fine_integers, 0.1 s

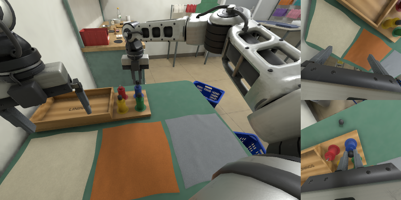R 557 -203 110, 0 0 -100, -42 -91 0, 17. L 370 70 195, 0 0 -100, 0 -100 0, 110. Base. Head -28 42. Camera 114 -39 409, 66 -35 -67, -47 -88 0
55718,-20315,10956,30678,-6694,25,1704,36994,6980,19505,31411,-29,25,11000,0,0,0,-4878,7341

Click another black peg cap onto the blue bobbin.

55727,-20315,10691,30676,-6695,34,0,36996,6979,19503,31412,-30,24,11000,0,-1,4,-4852,7367
